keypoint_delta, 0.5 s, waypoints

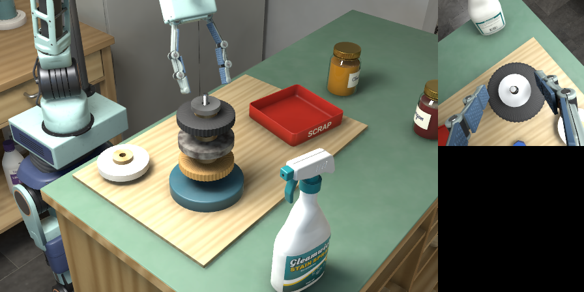R -26 550 970, 22 87 -45, -89 0 -45, 77. Base. Camera 842, 0 59 80, 100 0 0

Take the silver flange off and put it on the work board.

R499540500 B500500500
